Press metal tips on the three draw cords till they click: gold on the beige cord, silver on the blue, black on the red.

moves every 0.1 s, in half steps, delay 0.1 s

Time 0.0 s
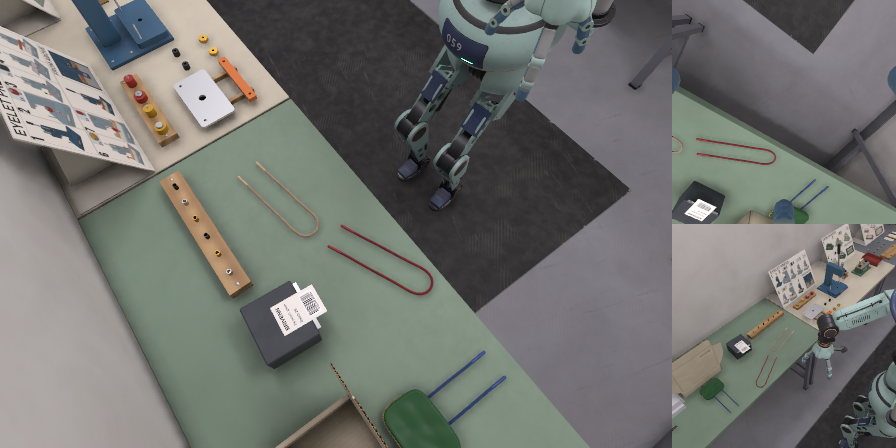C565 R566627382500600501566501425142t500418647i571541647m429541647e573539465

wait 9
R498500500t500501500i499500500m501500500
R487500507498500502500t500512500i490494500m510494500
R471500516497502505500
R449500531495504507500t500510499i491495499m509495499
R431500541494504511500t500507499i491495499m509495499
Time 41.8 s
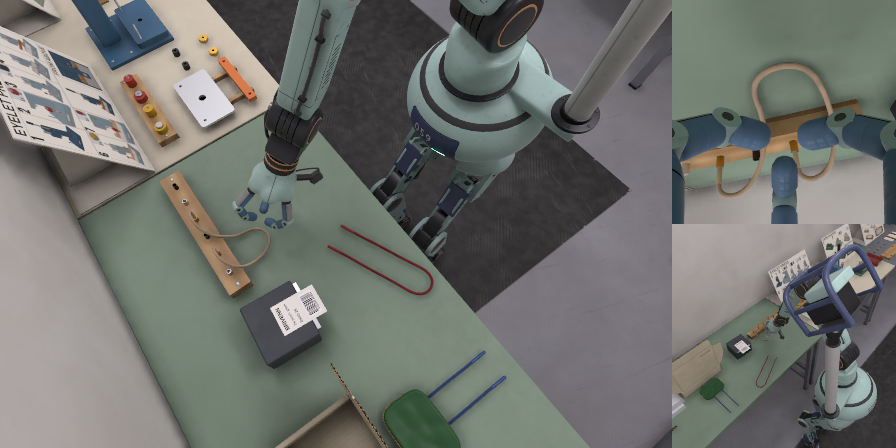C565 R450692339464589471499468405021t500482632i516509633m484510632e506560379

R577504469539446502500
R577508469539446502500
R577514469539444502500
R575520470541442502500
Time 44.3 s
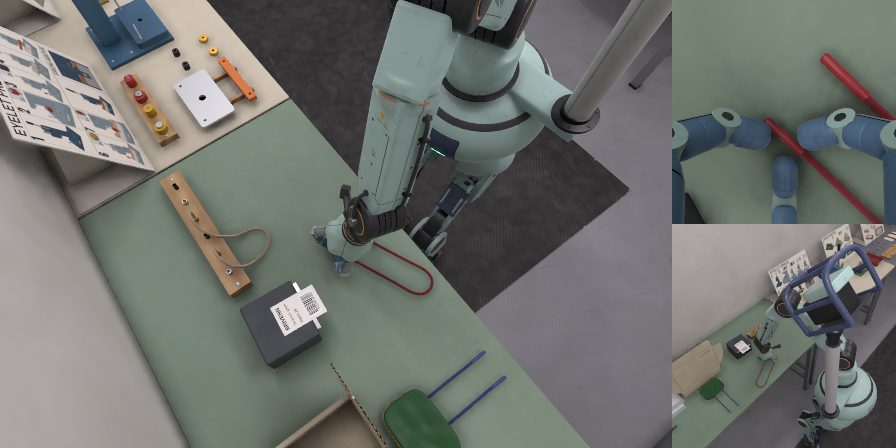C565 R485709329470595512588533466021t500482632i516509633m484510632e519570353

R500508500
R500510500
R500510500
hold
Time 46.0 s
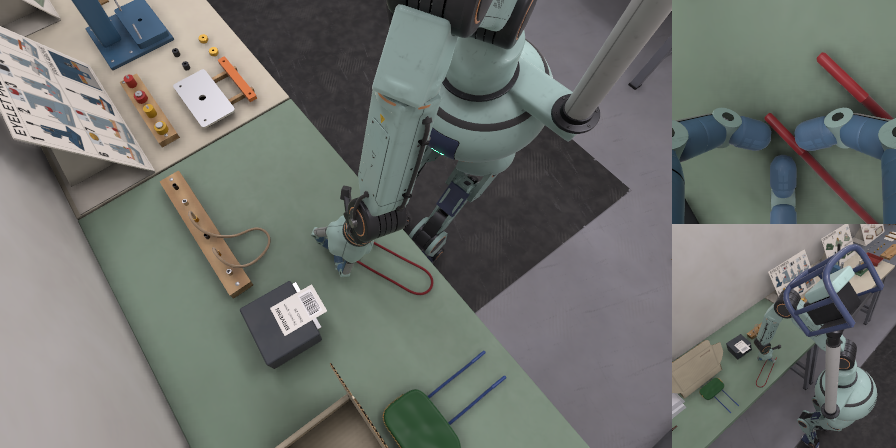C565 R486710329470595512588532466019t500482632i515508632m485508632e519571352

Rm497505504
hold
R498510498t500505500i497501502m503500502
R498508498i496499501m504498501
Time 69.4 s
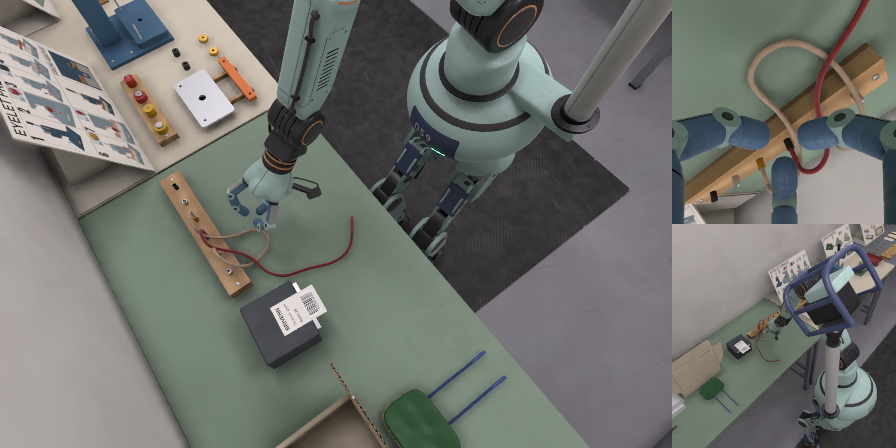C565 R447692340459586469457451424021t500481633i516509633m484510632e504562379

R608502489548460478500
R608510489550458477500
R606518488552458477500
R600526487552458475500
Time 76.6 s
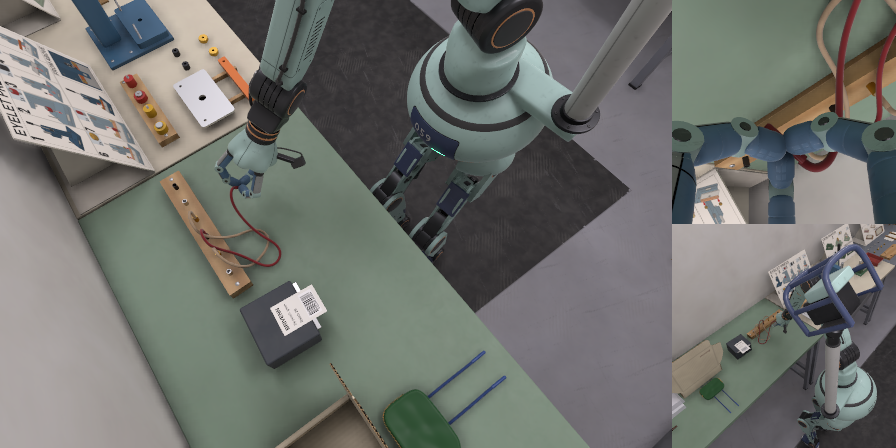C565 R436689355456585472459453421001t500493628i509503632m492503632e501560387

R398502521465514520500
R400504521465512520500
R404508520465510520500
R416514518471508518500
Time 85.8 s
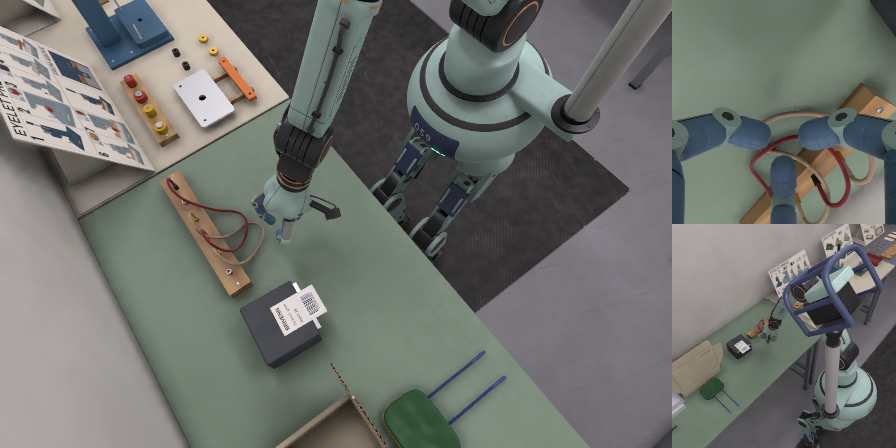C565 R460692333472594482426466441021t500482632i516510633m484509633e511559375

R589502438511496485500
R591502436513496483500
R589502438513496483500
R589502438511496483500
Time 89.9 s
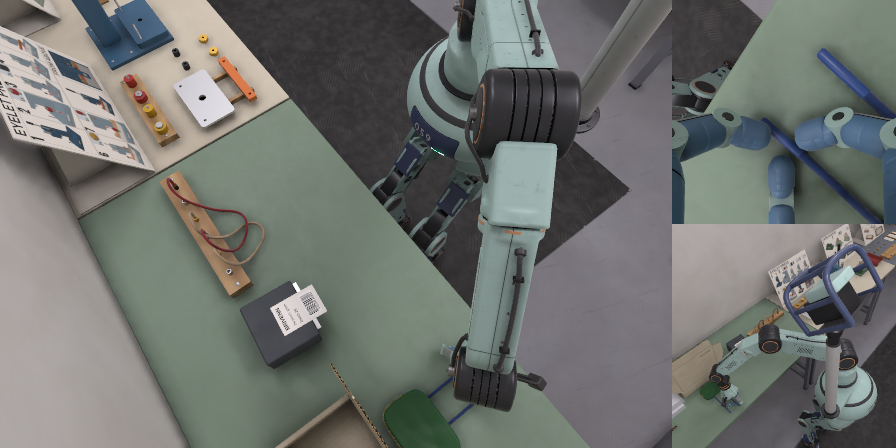C565 R554711274524595522432532434019t500482632i516508631m485507631e543597327

Rm499506503
hold
Ri501504503m499506503
Rm499507504
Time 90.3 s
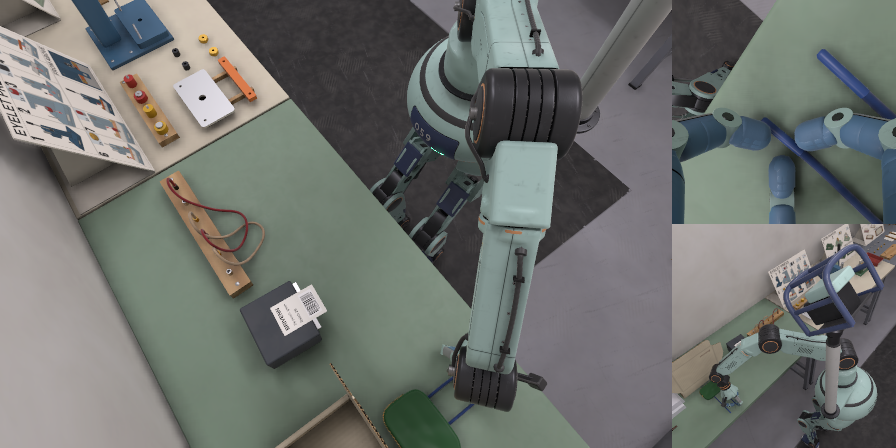C565 R554710274524595522432532434019t500482632i515508632m485507631e544597327

Rt500505500i496499502m503501502
Ri496499501m504499501
Rt500505500i496498501
R501510504t500504500i500501501m504499501
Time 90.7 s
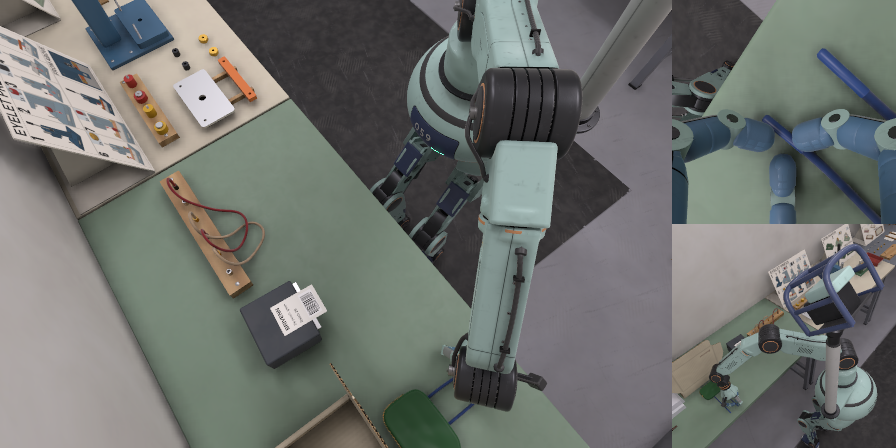C565 R554710274523595522432532434016t500484633i514507632m486507632e544597327

Rm504499501
Rt500498501m503498501
Rm504498501
Rm504498501
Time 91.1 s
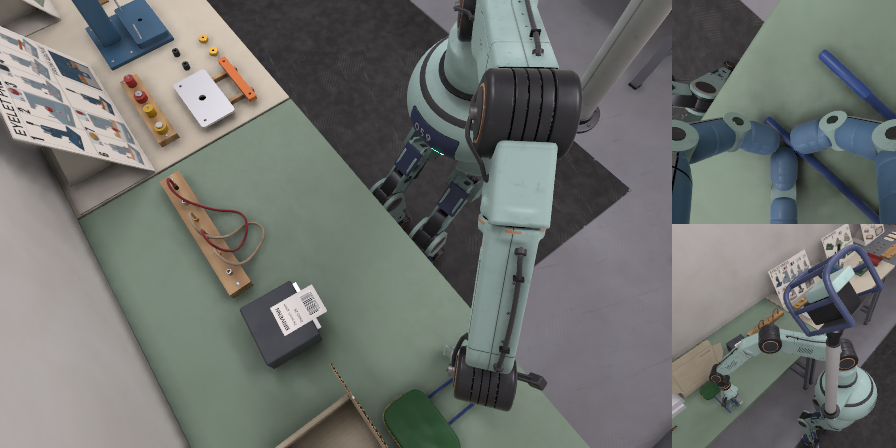C565 R554710274524595522432533434008t500488632i512507632m491505632e543597327

R500512502m504498501
Rt500504498i493497496m506497495
Rt500511494i486494490m513494488
Rt500515490i480491484m518491481
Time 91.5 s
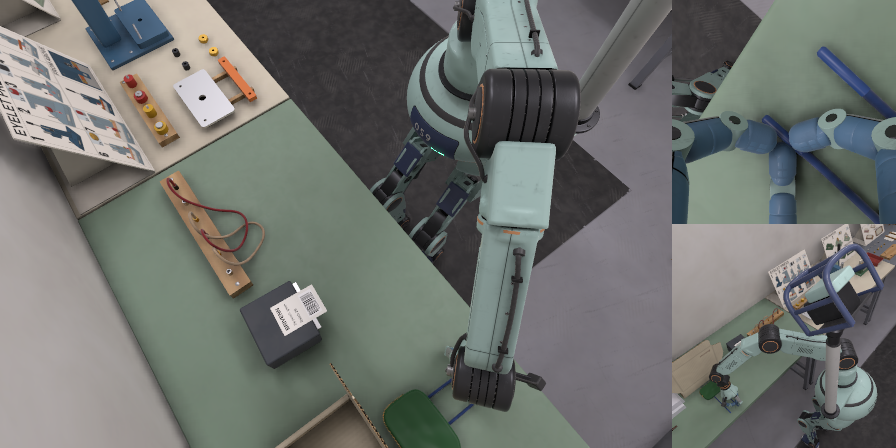C565 R554711274524595522432533434007t500486631i513505632m494502632e543597327

hold
Rt500510494m518491483
R500508502
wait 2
Rt500509495i483492487m516493485
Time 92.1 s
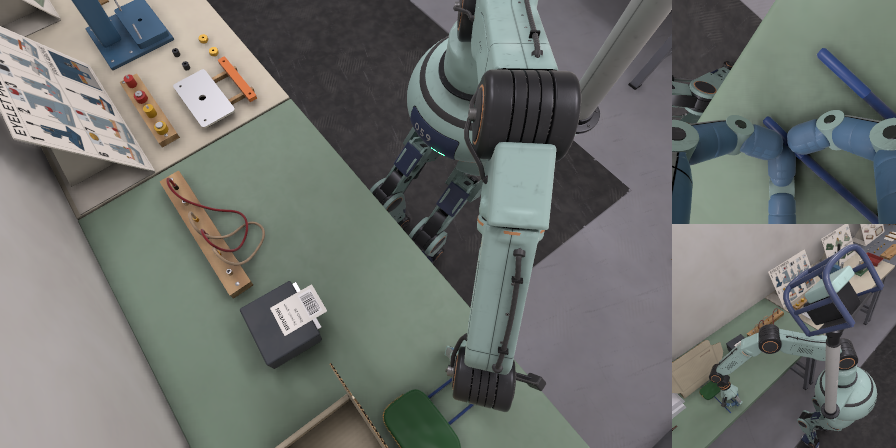C565 R554711274524595522432533434003t500490629i512505631m494502631e543597327

Rt500502499i491497494m506498493
Rt500495503i501502500m494505499
Rt500492504i504504502m490507501
Rt500490505i505505503m489508502
Rt500491505i506506504m490508504
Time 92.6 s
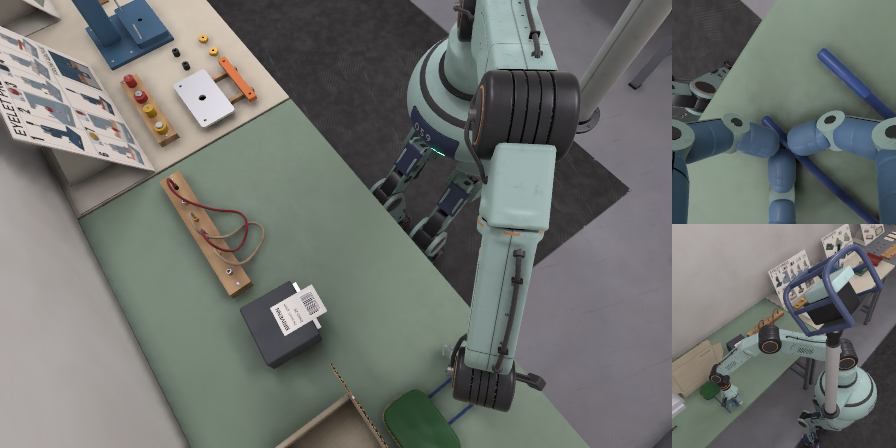C565 R554711274524595522432533434010t500486630i512505630m489505630e543597327

Rt500493504i506506504m492507504
Ri506506504m492507504
R500508502500502500500t500500501i506506505m493507505
R500508502500508500500t500503499i507507505m493507506
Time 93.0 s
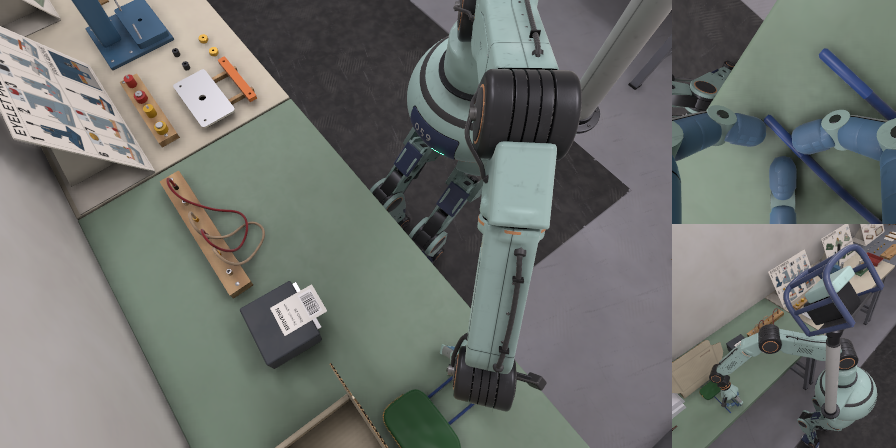C565 R554711274524595522432532435020t500478634i514507630m485508630e543597327

R500510500502510500500
Ri507507505m493506506
Rt500501499i507507505m493505506
Ri507507506m492505507
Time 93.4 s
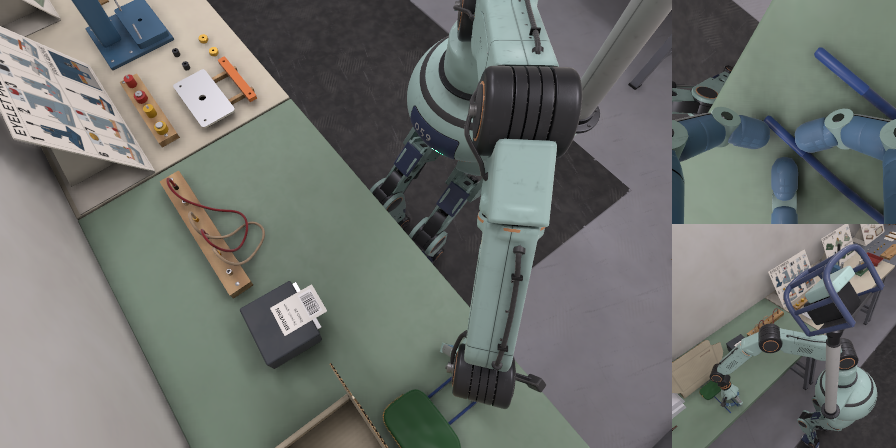C565 R554711274524595521429532438020t500481633i515508631m485509630e543596327

hold
Rm492506507
Ri507507506m492506507
Rm492506507
hold
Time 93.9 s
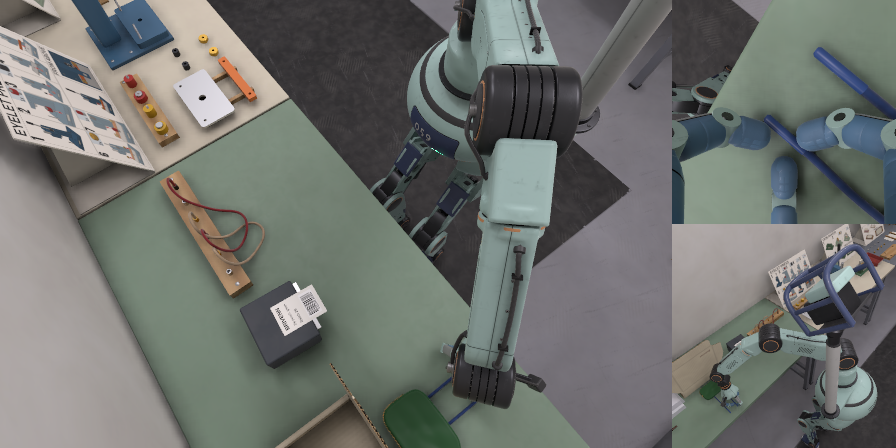C565 R554710274524595521429532438020t500481633i516509632m485509631e543596328

Rm491506507
Ri506507506
hold
R500514502
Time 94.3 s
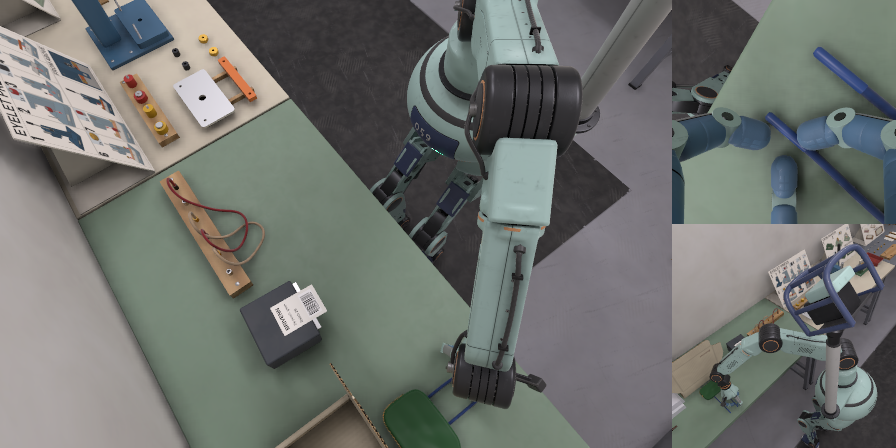C565 R554710274524595521429532438020t500481633i516509632m485509632e543596328

hold
R500514502502506498500
R498512502502520498500m491506507
R498512502502524498500t500505500i497500502m501499503
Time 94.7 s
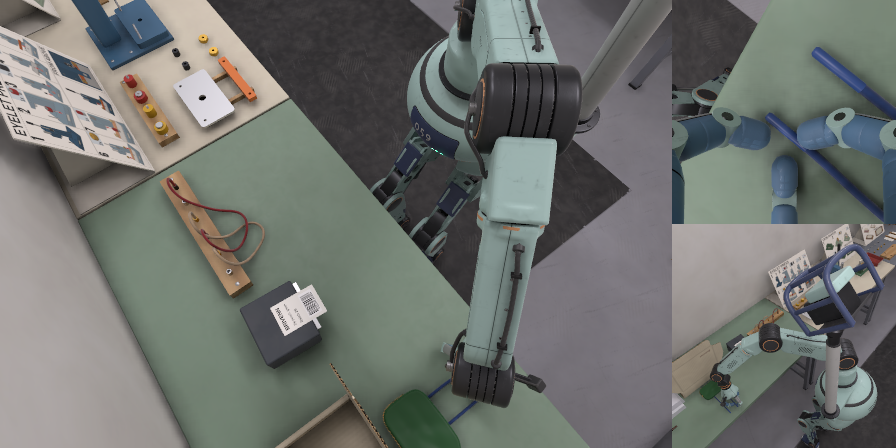C565 R554710274525595520428532439021t500481633i516509633m485509633e543596328

R498512502502514500500i495498500m503497501
R500512502502506500500t500505500i493498499m504496500
Rt500504500i494498499m504497500
Rt500504500i497500500m504498500
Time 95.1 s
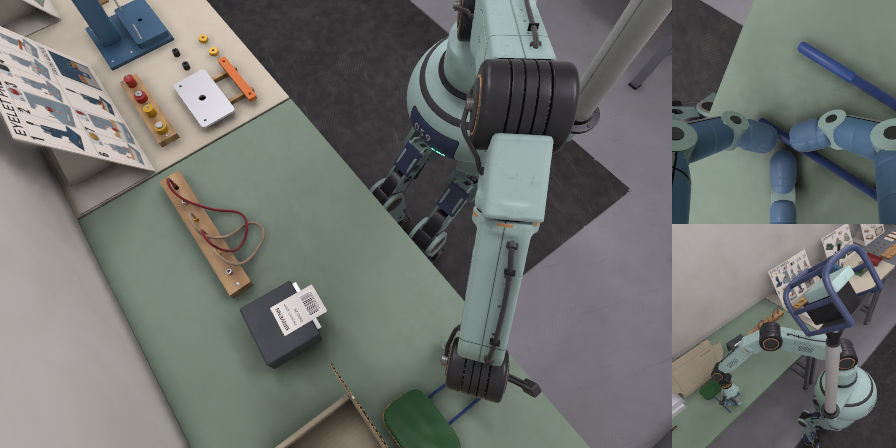C565 R554710274527595517421532448010t500487632i512506633m489506632e542595328

R501510504i500501500m504498500
Rt500504501m505498500
hold
Rm500501500
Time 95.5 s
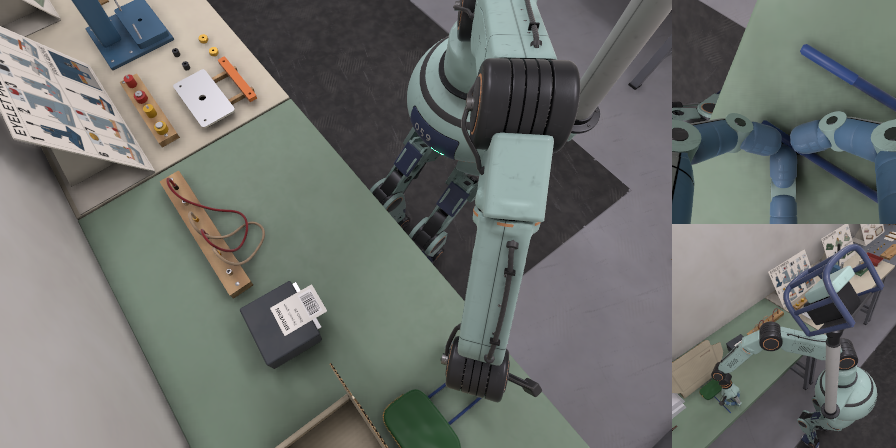C565 R554710274527595517421532448006t500489632i512507632m493504633e542595328

R498512500t500504501m500500499
hold
hold
hold
R496510501
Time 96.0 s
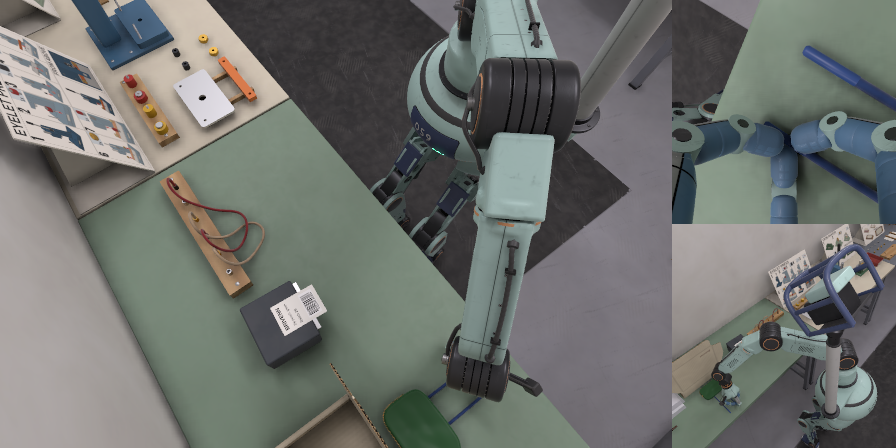C565 R555710274528595518421533448005t500491632i512507633m492505633e542595328

hold
Rt500503498i494496496m506496495
Rt500508494i487492490m513492489
Rt500513490i481489483m520489481
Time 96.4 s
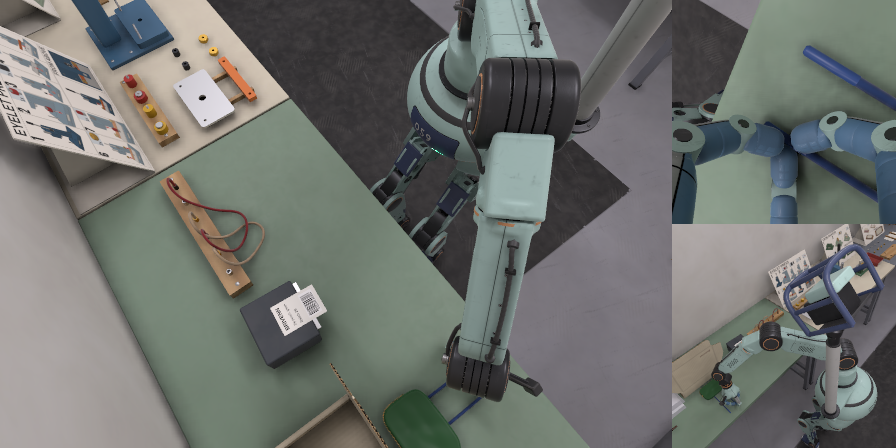C565 R555710274528595518421533448005t500491631i512507633m492504633e542594328

R498508500i480490482m520490481
Ri480490483
hold
hold
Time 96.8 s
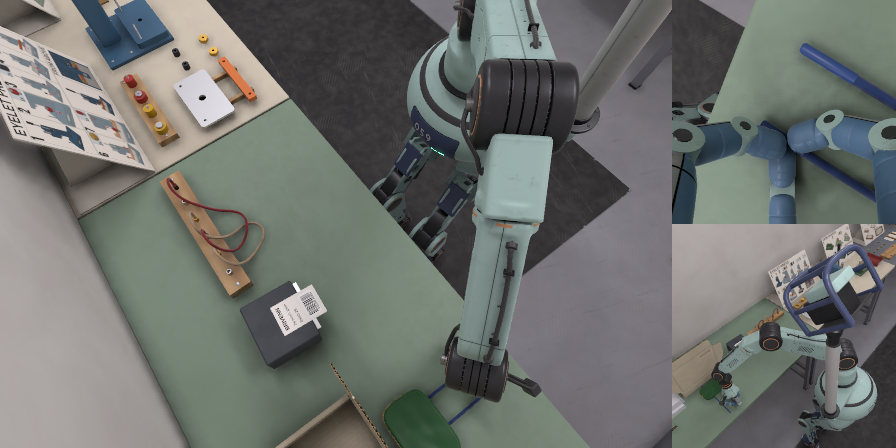C565 R554711274527595517421533448003t500492630i512505632m493503632e542595328

R500498500
R500492502
R501486504
R502482508
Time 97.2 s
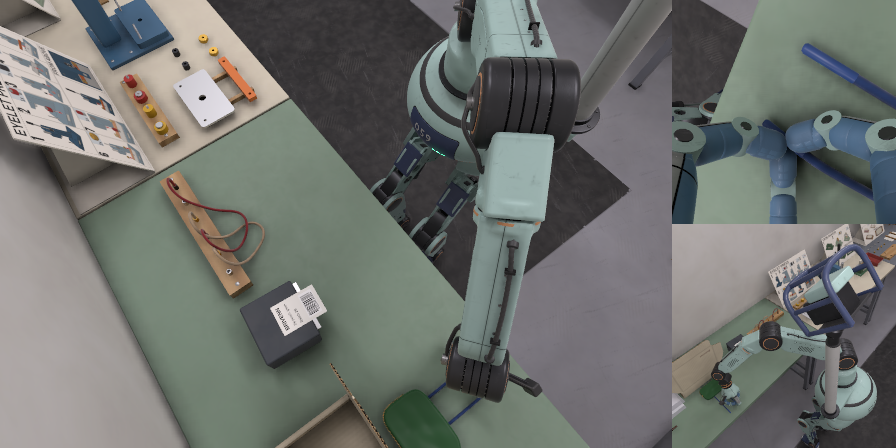C565 R554710274527595518421533448002t500493630i511504633m493504632e542594329

R503480516
R507480523
R509482533
R508482539502498500500
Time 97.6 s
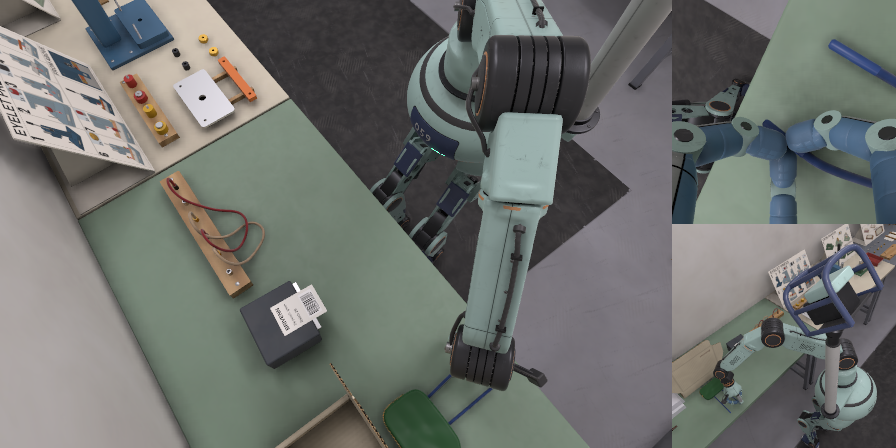C565 R555705278527595518421532448002t500493630i511504633m493504632e542589331

R501482543502494500500
R491486545500488500500
R477488546500482500500
R467490546500476500500
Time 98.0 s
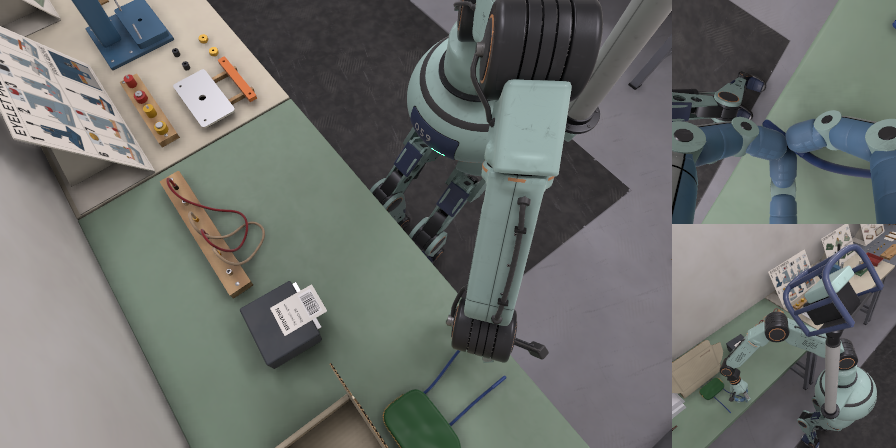C565 R555702288526595519425532443002t500493630i511504633m493504632e542581336

R461492549500474500500
R463492547502474502500
R467492540502476502500
R474496530502480500500
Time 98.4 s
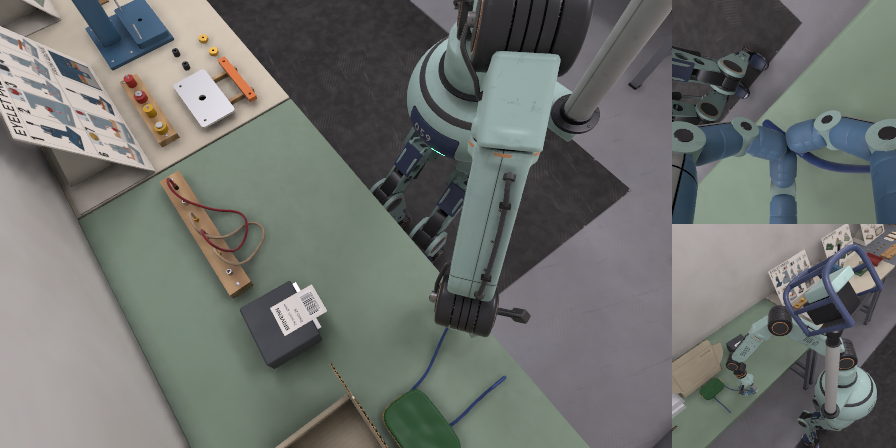C565 R546700299522595524437533429002t500493630i511504633m493504632e539576340

R480498521500488500500
R486498513500492500500
R493498508
hold
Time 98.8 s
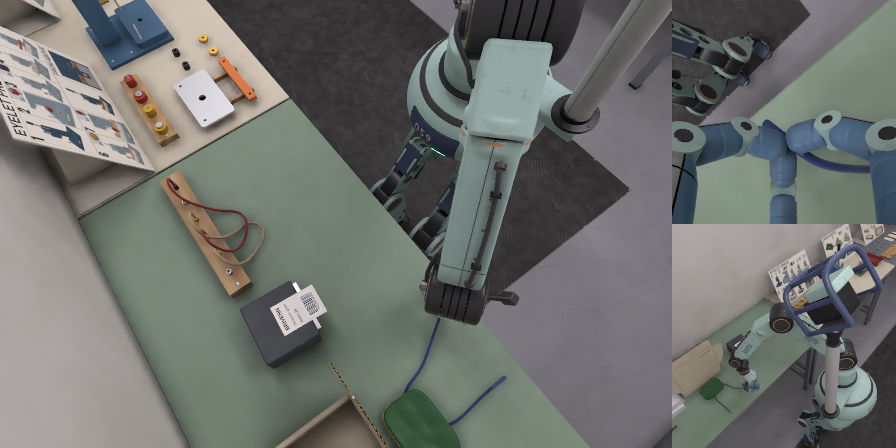C565 R542699303520594526444533424002t500493630i511504633m493504632e537573342

hold
hold
R490500510498500502500
R476498523497502505500
R458496542493504508500
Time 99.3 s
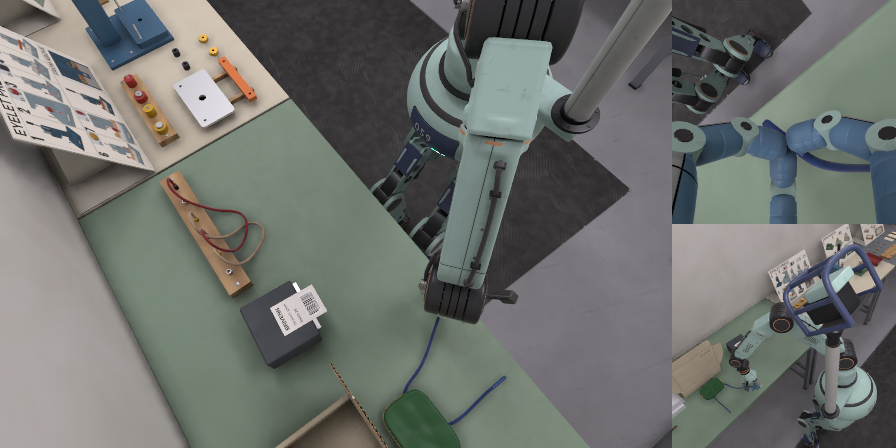C565 R541699304519595526444532424002t500493630i511504633m493504632e537573343

R442494555488504511500
R432494565486504511500
R427494571486506513500
R427492573486508513500
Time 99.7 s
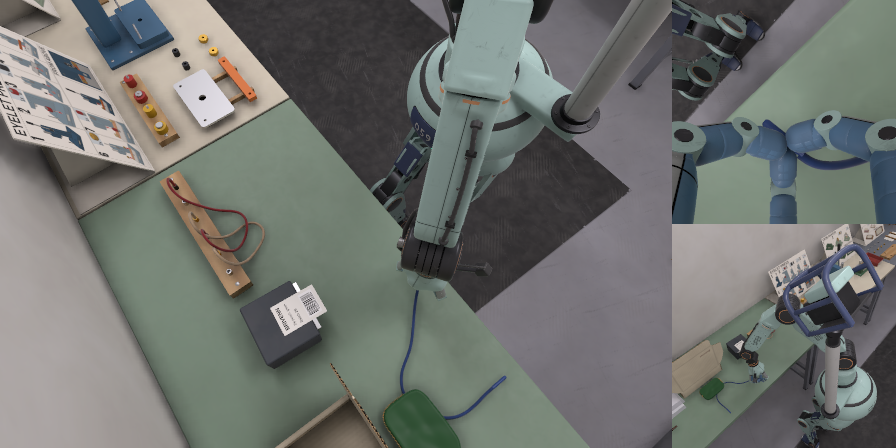C565 R531698313514597519440524423002t500493630i511504633m493504632e532565351

R427492573484508513500
R423494573485510515500
R425494571485510517500
R422494567485512517500
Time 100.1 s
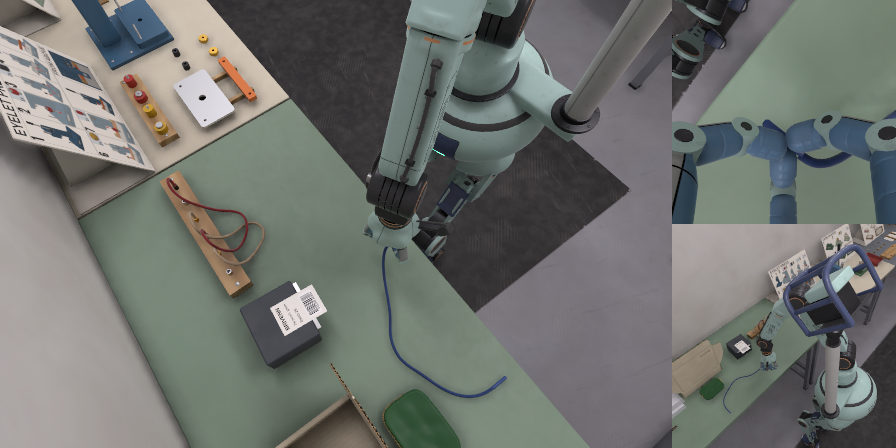C565 R515697329506600506434509425002t500493630i511504633m493504632e526557364

R419494564485512517500
R414494559484512520500
R415494553484512520500
R436494536489510515500
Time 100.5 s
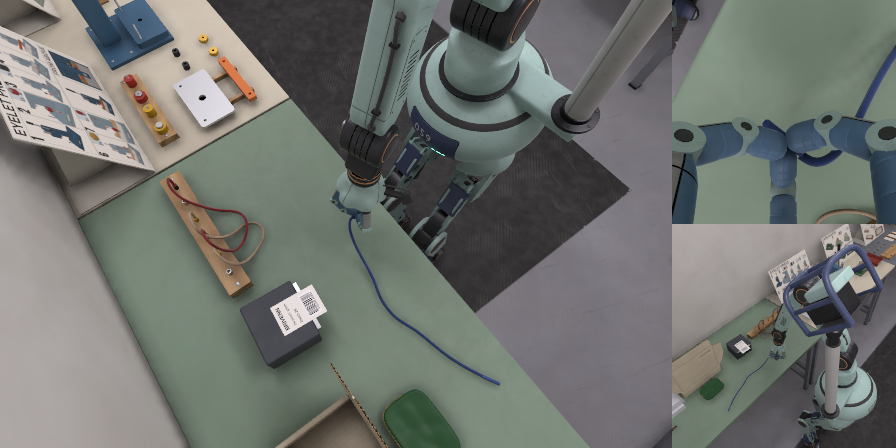C565 R498696343494600494428492431002t500493630i511504633m493504632e522553375

R459496521494506511500
R466496513494504509500
R468496513493504508500
R468496515495504507500
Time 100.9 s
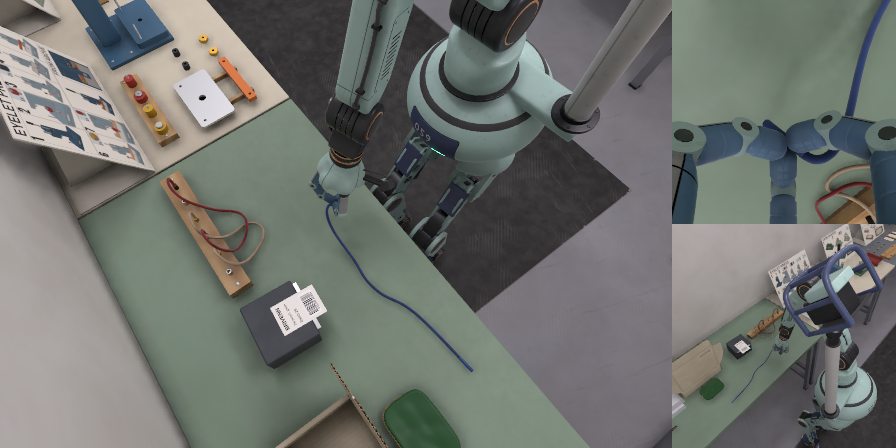C565 R485695349483598486425479437002t500493630i511504633m493504632e518553379

R469496517496504509500
R456496522494506511500
R432494535491508516500
R413494543490508520500
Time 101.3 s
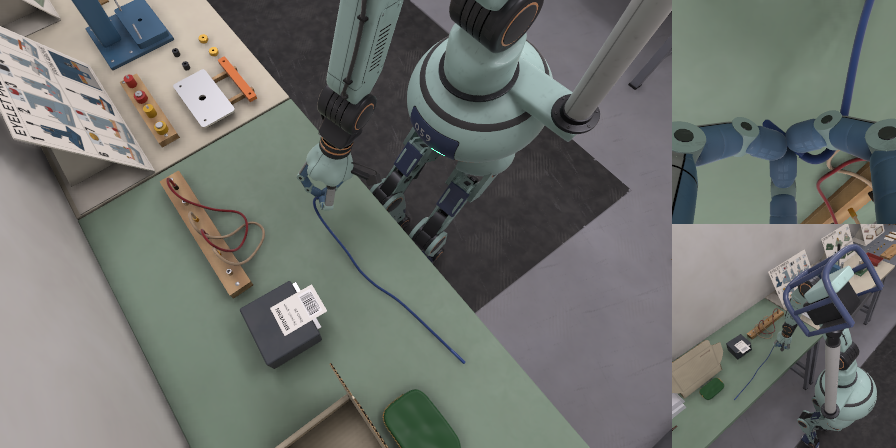C565 R478694353478596482425471441002t500493630i511504633m493504632e516553381

R406494546487508523500
R406494546487508525500
R408494546487506525500
R406494540487504527500
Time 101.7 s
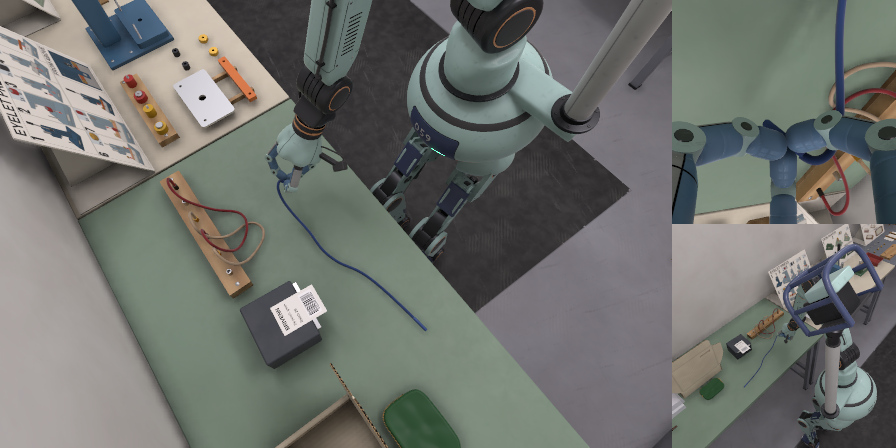C565 R459693361462589476427455449002t500493630i511504633m493504632e508555387

R406496530485502528500
R409496513486498530500
R407498495486494532500
R408500481486490530500
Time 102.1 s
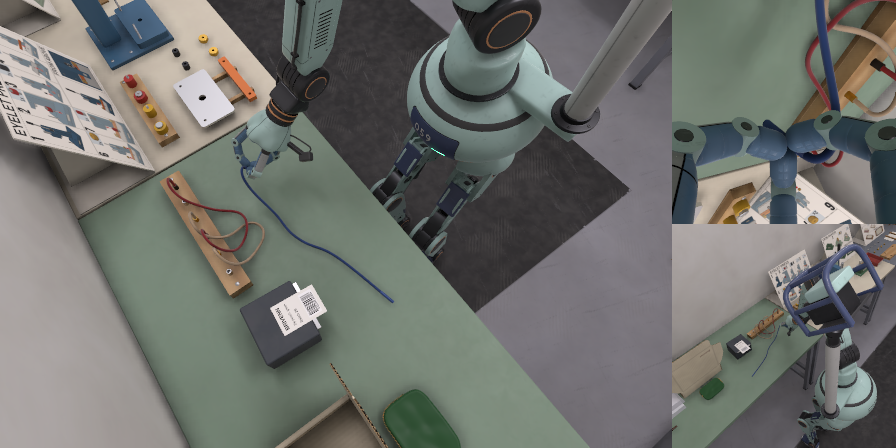C565 R436692368444575466438435456002t500493630i511504633m493504632e498562392

R407500468484488530500
R415502465486488530500
R427504464489488525500t500512491i480491482m521489481
R440506468491492516500
